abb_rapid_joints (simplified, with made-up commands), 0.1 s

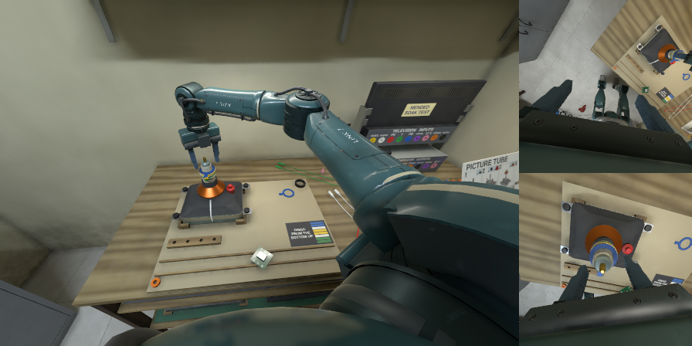R joints 97 23 -95 58 -84 90 38, 600 -174 246, 1 0 -100, -5 -100 0, 62. L joints 146 11 -139 47 -31 108 -159, 500 182 564, 0 0 -100, 0 -100 0, 110. Torso joints 422. Base. Head -34 39. Camera 100 -48 582, 64 -44 -62, -57 -82 0
T_ROB_R: MoveAbsJ [96.5,22.7,-95.5,58.2,-83.7,90.5,38.2], v10, fine, tool0;
T_ROB_R: g_MoveTo 62.2;
T_ROB_L: MoveAbsJ [145.7,10.7,-139.1,47.2,-30.7,108.2,-158.6], v10, fine, tool0;
T_ROB_L: g_MoveTo 110.0;
Set_torso [422.1];
Set_base [0.0,0.0,0.0];
Set_head [-34.5,38.6];

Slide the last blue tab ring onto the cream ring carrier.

T_ROB_R: MoveAbsJ [98.4,28.9,-94.9,67.7,-83.2,91.8,37.5], v400, fine, tool0;
T_ROB_L: MoveAbsJ [145.7,10.7,-139.1,47.2,-30.7,108.2,-158.5], v10, fine, tool0;
Set_base [0.1,0.1,0.0];
Set_head [-34.4,38.6];
